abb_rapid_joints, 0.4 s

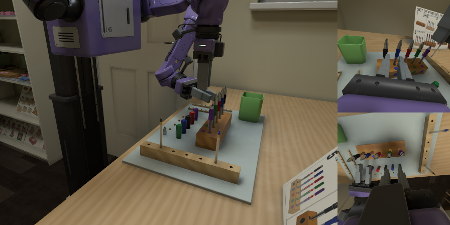R joints 133 17 37 103 -32 -62 65, 489 -112 184, 1 0 -100, 5 -100 0, 24. L joints 103 0 32 117 -36 105 115, 486 5 110, 93 -31 -20, -32 -95 0, 24. Torso joints 765. Base. Camera 630 -701 333, -36 86 -37, 92 39 2
T_ROB_R: MoveAbsJ [133.1,17.4,36.7,102.8,-32.3,-61.9,65.2], vmax, fine, tool0;
T_ROB_R: g_MoveTo 23.7;
T_ROB_L: MoveAbsJ [102.7,0.1,31.5,117.3,-36.1,105.0,114.7], vmax, fine, tool0;
T_ROB_L: g_MoveTo 23.7;
Set_torso [765.0];
Set_base [0.0,0.0,0.0];

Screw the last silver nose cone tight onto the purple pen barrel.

T_ROB_R: MoveAbsJ [130.9,30.0,42.8,117.2,-46.8,-66.1,30.2], vmax, fine, tool0;
T_ROB_L: MoveAbsJ [102.7,0.2,31.2,117.4,-36.5,105.4,114.8], vmax, fine, tool0;
